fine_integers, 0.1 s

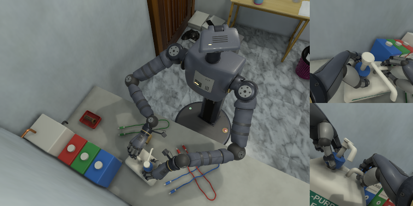R 667 -76 965, 68 7 -73, 73 8 68, 8, tips 15 34 124, 21 58 125, 3 56 125, -13 56 121, -28 56 109. L 666 18 959, 9 -76 -64, -99 -12 0, 63, tips 15 -8 125, 24 -86 125, 6 -85 125, -10 -41 66, -22 -39 60. Base. Camera 750 312 2147, -31 -39 -87, -63 76 -11
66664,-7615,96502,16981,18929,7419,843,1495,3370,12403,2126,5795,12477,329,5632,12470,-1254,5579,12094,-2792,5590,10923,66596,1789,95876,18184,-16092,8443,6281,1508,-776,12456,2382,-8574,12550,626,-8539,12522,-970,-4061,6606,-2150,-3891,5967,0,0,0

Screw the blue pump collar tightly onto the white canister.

66553,-7546,96712,16952,18931,7426,0,1441,6472,11004,2027,4299,11868,400,4862,12097,-1213,5288,11980,-2784,5586,10924,66560,1794,95956,18515,-15816,8595,6250,1506,-789,12458,2386,-8572,12550,577,-8509,12524,-977,-4044,6569,-2133,-3881,5971,0,0,0
